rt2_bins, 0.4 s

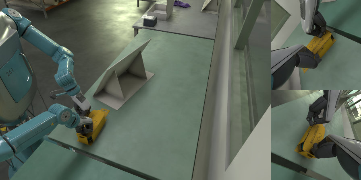R 465 -221 50, 5 -25 -97, 58 80 -17, 0, tips 34 67 99, 21 42 64, 5 41 64. L 424 -83 54, -18 15 -97, -87 44 23, 0, tips 35 -65 103, 21 -42 64, 6 -41 64. Base. Camera 672 -751 799, 3 75 -66, 100 -3 1

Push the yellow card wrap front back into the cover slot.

0 128 128 128 128 128 128 255 128 127 129 128 128 128 128 128 128 131 127 128 128 128 128 255 127 128 127 128 128 128 128 128 128 128 128 128
